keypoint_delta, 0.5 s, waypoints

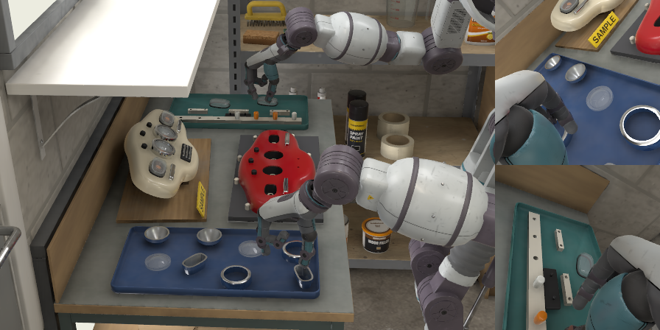R 35 846 1990, 0 100 1, -84 0 55, 12, tips 21 35 153, 23 81 155, 9 55 93. L 67 857 1205, 1 100 0, 88 -1 -48, 41, tips 22 -16 153, 21 -100 155, 8 -54 93. Base. Camera 925, 0 48 88, 100 1 0

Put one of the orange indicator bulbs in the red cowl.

R541511480501499516500499480t500501500i500500500m500500500 L500500500504500498496500502t500500500i500500500m500500500 B500500500
